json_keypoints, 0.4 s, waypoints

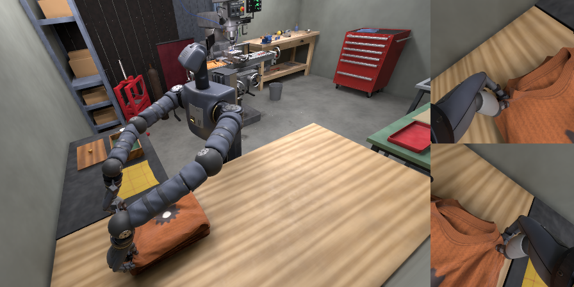R 642 111 877, -28 18 -94, 93 -20 -31, 0, tips 14 36 125, 19 51 126, 4 51 125, -13 47 122, -28 49 109. L 686 315 876, -33 -5 -94, -93 20 31, 0, tips 15 -35 124, 22 -50 126, 9 -52 126, -13 -48 122, -28 -49 110. Base. Camera 622 798 1576, -49 -64 -59, -75 66 -10
{"right": {"points": [676.0, 89.5, 989.8, 633.1, 113.3, 879.8, 651.7, 109.3, 873.5], "thumb": [14.4, 36.4, 124.9], "index": [19.1, 51.4, 125.8], "middle": [4.2, 51.2, 125.2], "ring": [-12.9, 47.4, 121.8], "little": [-27.7, 48.9, 108.7]}, "left": {"points": [725.2, 320.6, 988.7, 676.3, 316.7, 878.7, 695.2, 312.7, 872.3], "thumb": [15.5, -35.5, 124.4], "index": [21.6, -49.9, 125.5], "middle": [8.8, -51.7, 126.1], "ring": [-12.7, -47.7, 122.3], "little": [-28.0, -48.9, 109.5]}, "base": [0.0, 0.0, 0.000]}

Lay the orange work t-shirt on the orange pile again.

{"right": {"points": [675.7, 89.9, 988.9, 633.1, 113.6, 878.9, 651.7, 109.6, 872.6], "thumb": [17.5, 58.1, 116.8], "index": [19.4, 36.9, 120.0], "middle": [4.6, 46.0, 122.6], "ring": [-12.7, 47.4, 121.5], "little": [-27.7, 49.4, 109.2]}, "left": {"points": [726.2, 319.6, 987.4, 677.0, 314.9, 877.6, 695.5, 310.9, 871.3], "thumb": [21.2, -77.6, 100.9], "index": [17.9, -25.2, 112.6], "middle": [4.7, -38.6, 118.5], "ring": [-12.2, -46.9, 121.1], "little": [-27.9, -48.8, 109.5]}, "base": [-0.1, 0.0, 0.001]}
